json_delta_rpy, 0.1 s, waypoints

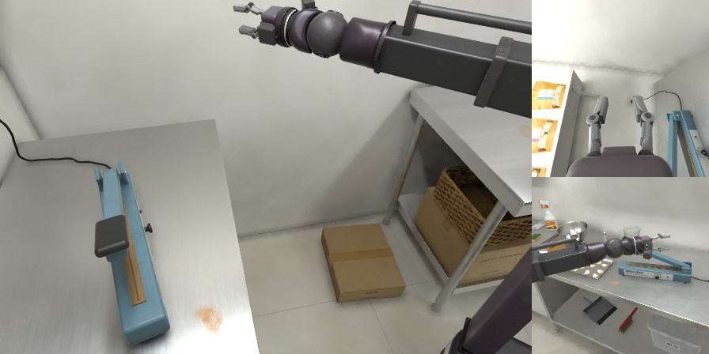R 61 -948 446, -7 -99 -8, -18 9 -98, 35. Camera 664 -497 722, -61 -40 -69, -55 84 0

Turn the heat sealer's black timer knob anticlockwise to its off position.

{"arm": {"position": {"x": 66.1, "y": -30.9, "z": 25.9}, "rotation": {"roll": -7.8, "pitch": 2.1, "yaw": 15.2}}}
